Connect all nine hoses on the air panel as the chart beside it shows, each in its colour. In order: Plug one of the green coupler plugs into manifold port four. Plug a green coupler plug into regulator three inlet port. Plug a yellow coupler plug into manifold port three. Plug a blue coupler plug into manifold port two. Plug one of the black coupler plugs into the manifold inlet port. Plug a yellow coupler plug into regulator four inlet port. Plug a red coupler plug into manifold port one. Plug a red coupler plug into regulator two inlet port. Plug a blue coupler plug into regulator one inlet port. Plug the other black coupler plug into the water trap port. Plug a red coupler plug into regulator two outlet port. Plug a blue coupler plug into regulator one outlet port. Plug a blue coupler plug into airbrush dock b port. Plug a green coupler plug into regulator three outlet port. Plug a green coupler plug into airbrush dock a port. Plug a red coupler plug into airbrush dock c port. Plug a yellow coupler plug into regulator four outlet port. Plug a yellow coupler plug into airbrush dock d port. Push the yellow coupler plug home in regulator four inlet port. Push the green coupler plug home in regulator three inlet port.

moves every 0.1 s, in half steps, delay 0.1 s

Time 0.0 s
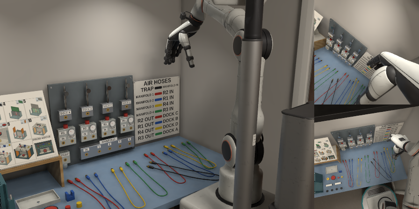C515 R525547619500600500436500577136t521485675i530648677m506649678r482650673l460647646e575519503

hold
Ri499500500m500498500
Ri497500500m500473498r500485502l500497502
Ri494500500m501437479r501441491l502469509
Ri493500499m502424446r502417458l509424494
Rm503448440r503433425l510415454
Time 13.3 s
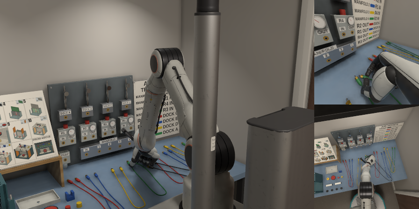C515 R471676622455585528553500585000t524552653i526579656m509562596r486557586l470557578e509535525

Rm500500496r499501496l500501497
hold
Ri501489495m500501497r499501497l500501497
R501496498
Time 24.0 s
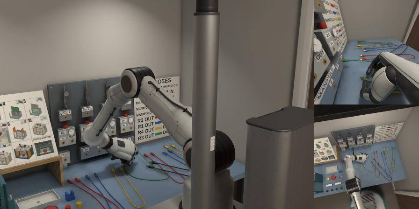C515 R457670624491582557599500516010t524544655i525589657m509561605r486557594l470555584e484552521

hold
hold
hold
R505504502500498500500
R508510506
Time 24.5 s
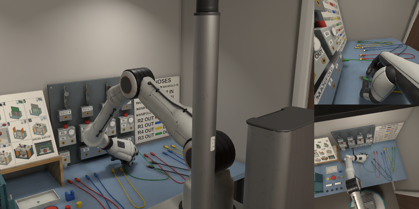C515 R457670624491582557599500517010t524544655i525589657m509561605r486557594l470555584e484552521

R505516502
R502516501
R501518498
R503516499
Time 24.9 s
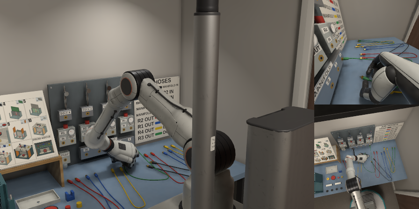C515 R458674625490582557598500517010t524544655i525589657m509561605r486557594l470555584e484554522

R503510499
hold
hold
Rl501501501
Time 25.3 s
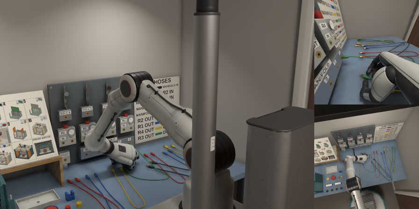C515 R458675625490582557598500517010t525544655i525589657m509561605r486557594l470555584e483555523

R501502498
Ri499501499
hold
Rt499500500
R503502499
hold
Rt499500500i500499501
hold
Rt500505500i501495500
hold
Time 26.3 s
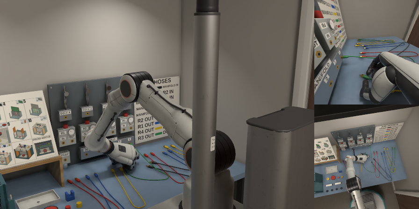C515 R458675625490582556598500517008t525545655i525588657m509561605r486557594l470556585e483555523

Ri501495500
Rt499502500i500495500
Rt499502500i500495500
Rt499503500i500495500
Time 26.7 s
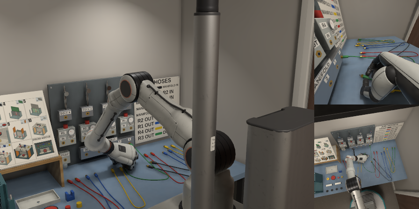C515 R458676625490582556598500517000t525550655i526581657m509561605r486557594l470556585e483555523

Rt499503500i500498500
Rt500503498i501497498m499500499r500500499l500500499
Rt501507496i502493495m500500496r500500496l500500496
Rt501510495i502489494m500500495
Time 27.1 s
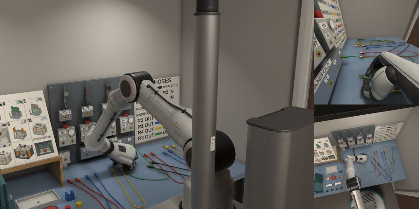C515 R458676625490582556598500517000t525551654i526580656m509561604r486557593l470556584e483555523

Rm500500495r500500496l501500496
Rt501510496m500500495r500500496l501501496
Ri502490495m500500496r500500496
Rm500500496r500501496l500501497
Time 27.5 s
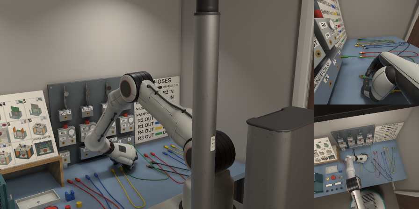C515 R458676625490582556598500517000t525552654i526579656m509562597r486557587l470557578e483555523

Rm500500496r500501496l500501497
R501494498m500500496r500501496l500501497
R501488498m500501496r500501496l500501497
R503478499t501507498i501493497m500501497l500501497
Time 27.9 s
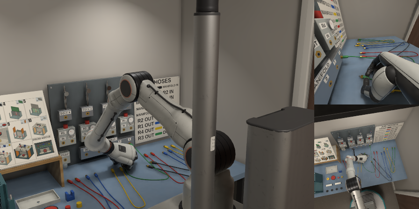C515 R458675625490582557598500517000t525552654i526579656m509562591r486558582l470558574e484555522

R503468499t501504499i501496498m500502498r499502498
R500454500500494500500m500502498
R498446499498486499500m500501499r499502499
R493440497498478499500t501505498i500495498r500502499
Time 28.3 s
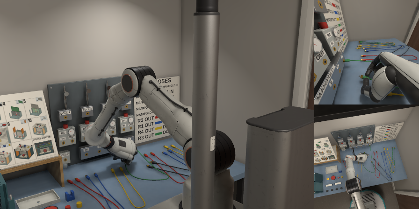C515 R457666625487582556597500523000t525552654i527579656m509564589r486559580l469559572e486547520

R482438496497470501500t501506497i500494497
R473438497496464498500t501507497i501492496
R468438499496462498500t502508496i502491495
R464440501496468498500t502509496i502490495
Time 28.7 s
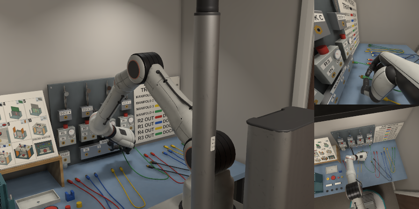C515 R452654624476584549590500544000t525552654i526579656m509564589r486561579l469559572e491538515

R467444505498476499500t502511495i502490494
R468452508500484500500t501509496i501491495
R473464512500492500500t501505498i501495498r499501499
R476476513t501504498i501496498l500501500
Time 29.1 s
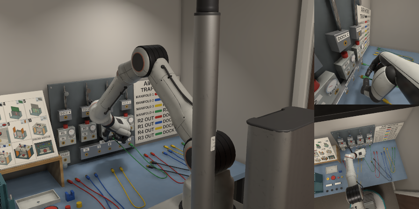C515 R443643626469585543581500558000t525552654i526579656m509564589r486561579l469559572e495532512

R483490514
R491498511
hold
R503496499
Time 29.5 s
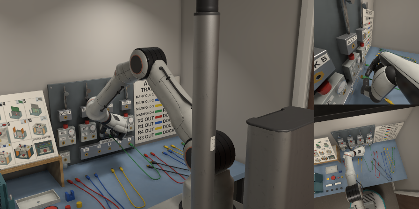C515 R440642629469585543581500558000t525551654i526579657m509564589r485561579l469560572e494534513

hold
hold
hold
R497500507500502500500
R492500514498504499500
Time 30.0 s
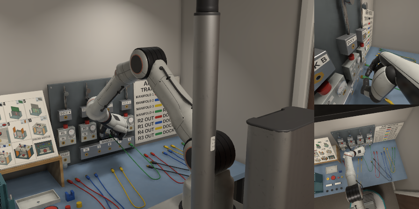C515 R440641629469585543581500558000t525551654i526579657m509564589r485561579l469560572e493534513

R492502514498506499500
R493500510498506499500i501495497l501499500
R494498508498506499500
R495498506498504499500i500496498
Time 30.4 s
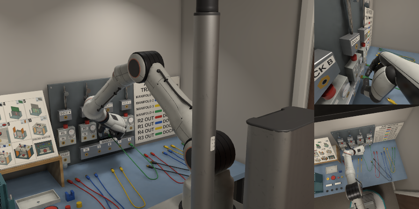C515 R438642632472586543584500555000t525551654i526579656m509564589r485561579l469560572e491538515

R498498505t502506498i501495497
R498498505t502505498i501496498
R498498504
R498498504t501504498
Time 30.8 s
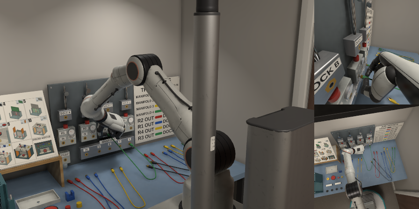C515 R437642633473586543584500554000t525552654i526579656m509564589r485561579l469559572e490540516

hold
R499496502t501506498i501495497
Rt501507498i501493497
Rt501508497i501492496
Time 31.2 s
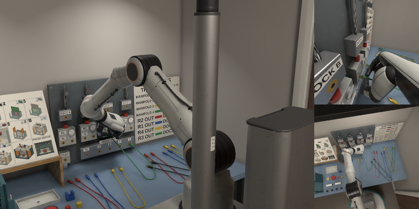C515 R437642634473586543584500554000t525552654i526579656m509564589r485561579l469559572e490540516

Rt501509496i501491495
Rt502510495i502490494
Rt502511495i502489494
Rt503513494i503487493
Rt503517491i503484490
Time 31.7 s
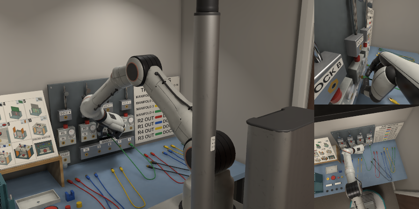C515 R437642634472586543584500554000t525552654i526579657m509564589r485561579l469559572e490540516

Rt503518491i503483490
R500498500t503519491i504482490
Ri503481489
R496496500
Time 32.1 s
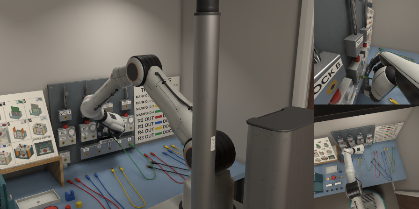C515 R437642634472586543584500554000t524553655i526579657m509564589r485561579l469559572e490540517

R499498502t504514493i503484491
R496498505
R495498506t504516491i504483489
R494498508t504518490i504481488
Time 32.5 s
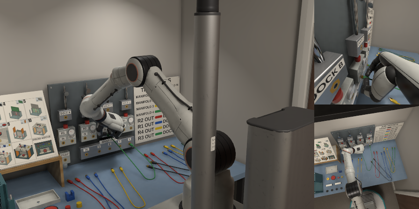C515 R436642634473586543584500554000t524553654i526579657m509564589r485561579l469559572e490541517

R493496510
R491496511
R491496511t505518491
hold
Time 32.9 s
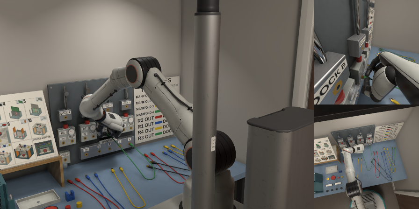C515 R436642636473586543584500554000t523553654i527579657m509564589r485561579l469559572e489542518

hold
hold
hold
R498494499
R499496497
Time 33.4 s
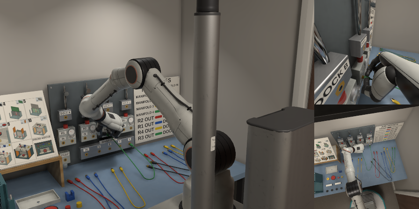C515 R435642636473586543584500554000t523553654i527579657m509564589r485561579l469559572e489542518

R502496496
R502496496
R502496496
hold
hold
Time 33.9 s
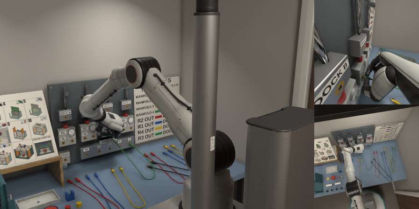C515 R435642636473586543584500554000t524553655i527579657m509564589r485561579l469559572e489542518

R502496496t503509496i501490495
Rt499500500i500499500l500500501
Rt500499500i500501500l500500501
Rt500498500i500502500l501500500
R501498498500502500500t500497500i500502500l501500500
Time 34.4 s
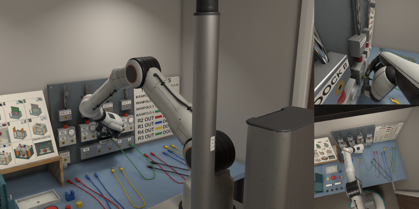C515 R435642635472586543584500554000t524552655i527580658m509564589r485561579l468559572e489542517

R503498499t500497500i500503500
Rt500492500i499509499m500498506r500498505l501498503
Rt500494500i498508499m500497510
Ri498505499m500497511r500497510l501497507
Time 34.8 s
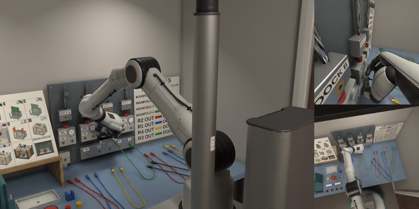C515 R435642635473586543585500553008t524546655i526587657m509562593r485560582l469558574e489542517

Rm500500509r500499506l501499504
Rm500501506r500500505
Rr500500503l501500502
R505496494r500500503
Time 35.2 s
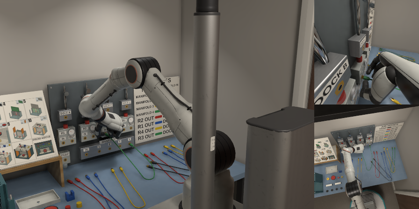C515 R435642635473586543585500553011t524544655i525590657m509561603r486558589l469556579e489542517

R511492485m499500501r500500503l500500502
R520488476r500499502l500500502
R528486467m500500501r500499502l500500503
R536488455
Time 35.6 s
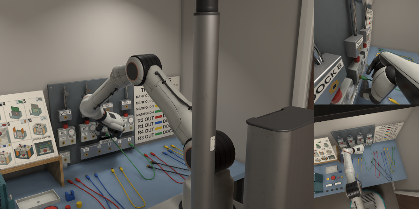C515 R438641633473586543585500553011t524544655i525590657m509561605r486558593l469556582e491539516

R544494445l501500502
R553502436500494500500i500499500
R558508425500484500500
R557520422500476500500
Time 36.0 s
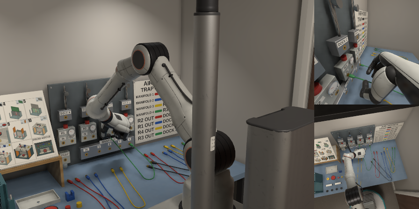C515 R448640619471585543583500556011t524544655i525590657m509561605r486557594l470556584e500524505

R548536427502472501500
R535556432500472500500
R507570446499480502500
R487578461499488502500
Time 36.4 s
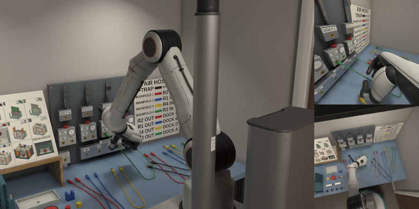C515 R456647604463585538571499571010t524544655i525590657m509561605r486557594l470556585e505519501

R478576481
R481566498
R500552509
R519536511
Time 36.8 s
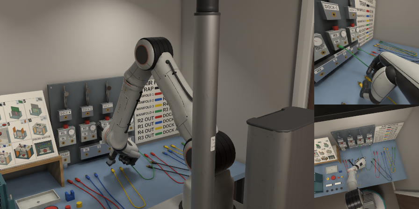C515 R451664599460585536567500574010t524544655i525590657m509561605r486557594l470556585e498526506

R525520509
R519510506
R511502505
hold
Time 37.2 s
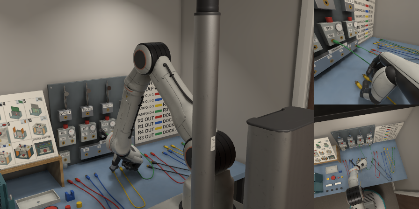C515 R455670602460584536567500574010t524544655i525590657m509561605r486557594l470556585e497530511

hold
R505502504
R507508508
R507514508
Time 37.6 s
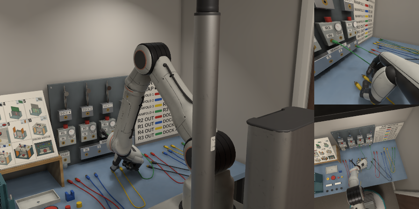C515 R456671602460584536567500574010t524544655i525590657m509561605r486557594l470556585e497530512

R504516502
R503518499
R501516498
R503510499
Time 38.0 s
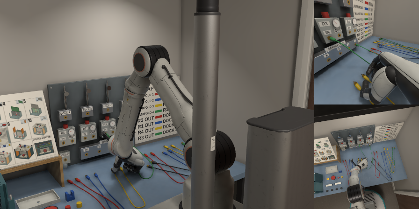C515 R457675603460585536567500574010t524544655i525590657m509561605r486557594l470556585e496533514

hold
hold
hold
Rt500502500i500497500
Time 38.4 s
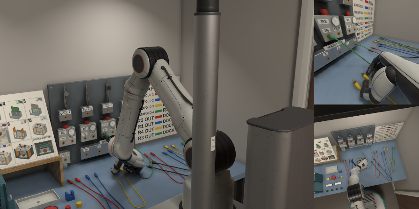C515 R457675603460584536567500574010t524544655i525589656m509561605r486557594l470556585e496533514

R501502498t500504500i500495500
hold
Rt500504500i501495500
R502500501i500495500
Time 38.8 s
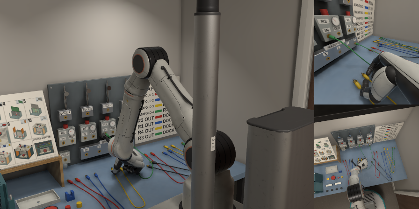C515 R456675603460584536567500574006t525547654i525585656m509561605r486557594l470556585e495533514

Rt499503500i500495500
Rt499503500i500495500
R503502499t499501499i500498499
Rt500506498i501494497m500500497r500500497l500500497
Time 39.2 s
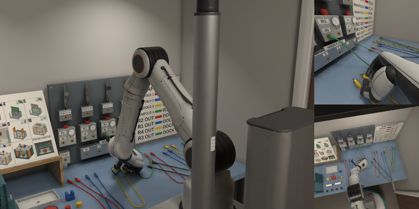C515 R456675603460584536567500574001t525549655i526580657m509561605r486557594l470556585e495533514

Rt501511495i502490494m500499495r500500496l501500496
R501500498t501512495i502489494r500500496
Rm500500495r500500496l501501496
Ri502490495m500500495r500500496
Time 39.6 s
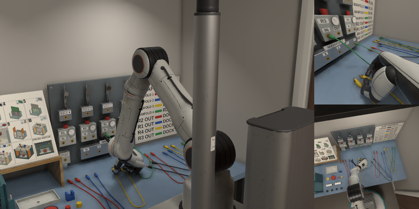C515 R456676603460584536567500574000t525551653i526578656m509561600r486557590l470556581e495534514

Rm500500496r500501496l501501497
Rm500500496r500501496l500501497
Rt501511496i502489495m500500496r500501496l500501497
Rm500500496r500501496l500501497
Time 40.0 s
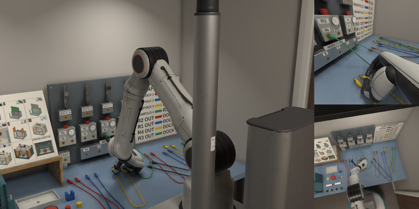C515 R456676603460584536567500574000t525551653i526578656m509561595r486557585l470558577e495534514

R503496499m500501497r500501497l500501497
R503492499
R503484499t501510496i502490495m500502498r499502498
R503470497t501506498i501493497m500502498l500501499
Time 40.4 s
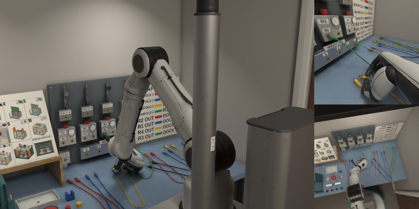C515 R457675603460584536567500574000t524552654i526578656m509562591r486558581l469559573e496532513

R504460495t501505499i501494498
R509452489r500502499
R516444483t501507498i501493497
R530438492
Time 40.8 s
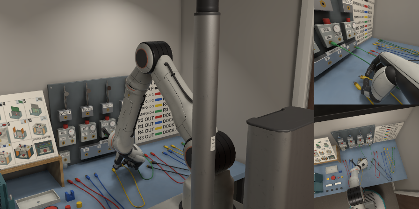C515 R458666601460584536567500574000t524551655i526578657m509564589r486561580l469560572e501525507

R542438510t501508497i501492496
R548452546t502509496i502491495
R544470577t502508497i502492496
R528492594502506496500t501507497i501493496
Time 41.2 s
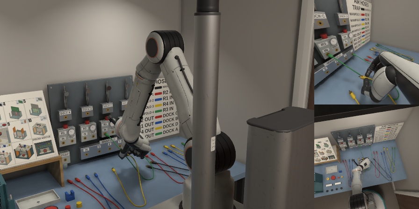C515 R467654607460584536567500574000t524551655i526578657m509564589r486561579l469560572e510520506

R508506598507516494500t501508497i501492496
R481520586510526492500t502509496i502491495
R462528570512530488500t502511495i502490494
R455530552509522491500t502512495i502488494
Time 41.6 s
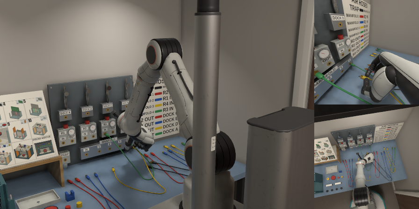C515 R468656626467585542574496567000t523552655i526578657m509564589r486561579l469560572e505529515

R458526545505512494500t502513494i502487493
R468518536503506497500
R473512530
R479508523
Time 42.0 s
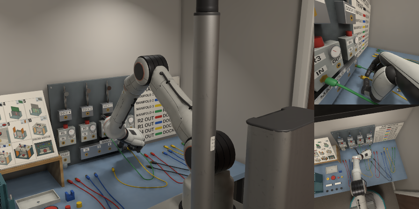C515 R460662638477585548581489558000t523552655i526578657m509564589r486561579l469560572e495544523

R486502516t502511495i502489494
R495500506t502513494i502488493
Rt502511495i502489494
R501498498t502508497i502492496
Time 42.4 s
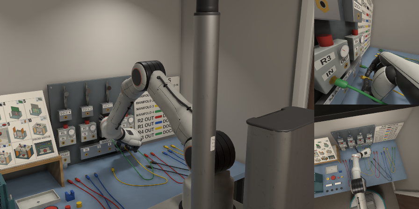C515 R457663641477585548581489558000t523552655i526578657m509564589r486561579l469560572e494546525

Rt502506498i502493497
R500498500
R498500505500502500500i501493496
R493500510498504499500t501507497
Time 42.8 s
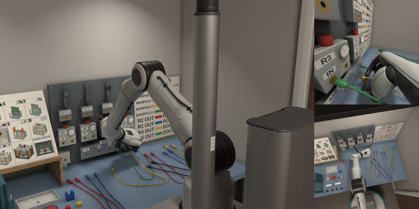C515 R457663641477584548581489558000t524551655i527578658m509564589r486561579l469560572e493547525

R491500511498504499500
R491500509498504499500
R495500506498504499500
R496498505498504499500
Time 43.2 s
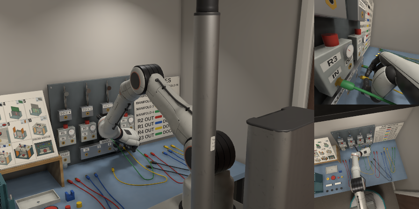C515 R455664644479585548583490555000t524551655i527577658m509564589r486561579l469560572e492550526

R496498505
R496496505
R498496505
R498496505t502508497
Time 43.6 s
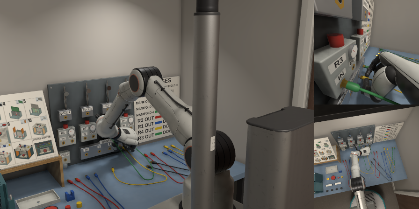C515 R454664645480586547583490554000t523551655i527578657m509564589r486561579l469560572e491552527

Rt503509496i501491495
Rt503510496i502490495
Rt503511495i502489494
Rt503512495i503488493
